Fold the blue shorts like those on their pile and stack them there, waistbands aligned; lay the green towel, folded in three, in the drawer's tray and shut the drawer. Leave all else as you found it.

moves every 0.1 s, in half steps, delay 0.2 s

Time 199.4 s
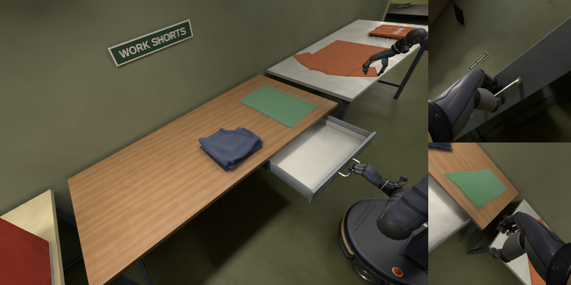C543 R708656524500600500421500562045t515517624i521577625m504577625r487578622l473580609e799637490 L658739421451557566532582452001t516460623i522442627m504445625r488441621l473439610e635698328

Lt499519502i499483499m500480499
Lt499512501i499491500m500486500r500491500l500491500
Lm500495501r500499500
Lt500501500
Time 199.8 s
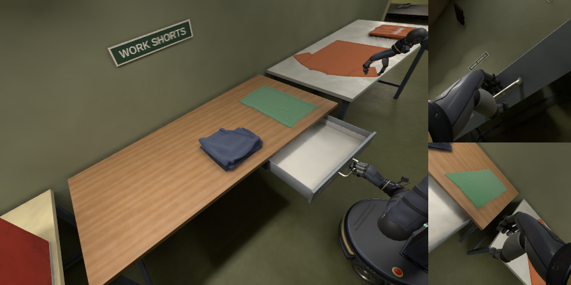C543 R708656524500600501421500562045t515517624i521577625m504577625r487578622l473580609e799637490 L658739420451557566532582452038t515479624i522425625m504427624r488425621l473427610e635698327

Li500501500
Lm500501500
hold
hold
hold
L498500502
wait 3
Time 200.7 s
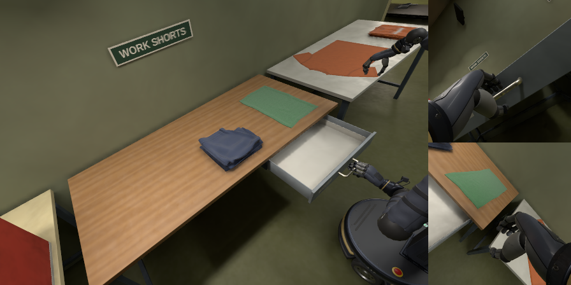C543 R708656524500600501421500562045t515517624i521577625m504577625r487578622l473580609e799637490 L658739420451557566532582452040t515481624i521425625m504425625r488425621l473423610e635698327

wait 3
R497508490r500497500l500497500 L513490485
R493514482500502500500t501510499i500496500m500497500 L524480469
R492520473t500502500i500497500 L524470465
R490520471502502502500t501512498i500494499m500496499 L518462475
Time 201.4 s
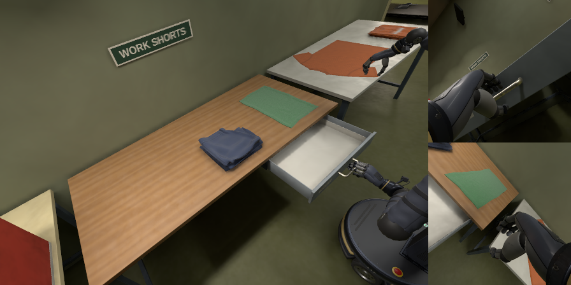C543 R707657523500600500421500562045t515517624i521577625m504577625r487577622l473579609e800638490 L659738419451557566532582453040t515481624i521425625m504425625r488425621l473423610e635698327

R488524469t499497500i500500501m500499500 L507448490498500498500
R488526467500504502500i500501500 L498434504496502496500
R486528465 L491424511498504494500e468478496
R486530463500504500500i500501500 L485420517498504494500
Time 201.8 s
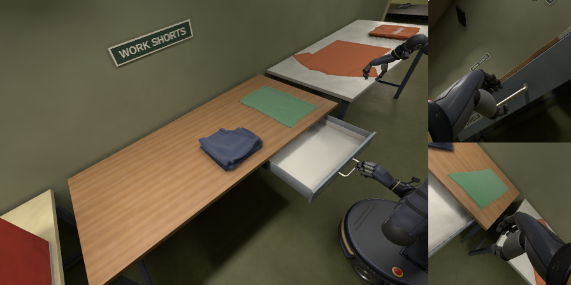C543 R705661517499600501422499563032t516526623i521572625m504574625r487575622l473577609e800639489 L662730414451558565533581452040t515481624i521425625m504425625r488425621l473423610e635696322

R484532461502504500500 L481430523492504494500
R484532459 L476444531489504491500
R484532459502502502500 L465458546483502487500
R484532459502504502500 L452464561477500485500e465490542
